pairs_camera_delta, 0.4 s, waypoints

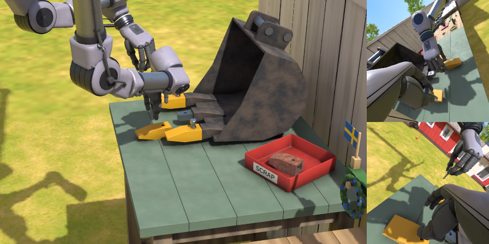R -92 -34 1854, 1 89 45, -28 -44 86, 51, tips 15 14 125, 23 80 126, 5 80 125, -14 81 121, -35 80 109. L -138 -176 1958, 13 89 44, -73 -22 65, 6, tips 15 -36 125, 21 -57 126, 5 -57 125, -11 -51 122, -29 -53 110. Base. Camera 879, 0 -89 -45

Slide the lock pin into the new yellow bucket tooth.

R: position x=-3 y=+15 z=-34 rotation rx=+0.1 ry=-3.6 rz=-1.9 grip=+7 thumb thumb_x=+0 thumb_y=-4 thumb_z=+0 index index_x=+0 index_y=+3 index_z=+0 middle middle_x=+0 middle_y=+3 middle_z=+0 ring ring_x=+0 ring_y=+3 ring_z=+0 little little_x=-1 little_y=+4 little_z=+0 | L: position x=+0 y=+0 z=+0 grip=-6 thumb thumb_x=+2 thumb_y=-17 thumb_z=-6 index index_x=-1 index_y=+10 index_z=-4 middle middle_x=+0 middle_y=+11 middle_z=-6 ring ring_x=+0 ring_y=+0 ring_z=+0 little little_x=+0 little_y=+0 little_z=+0 | base forward=+0 left=+0 turn_left=+0.0
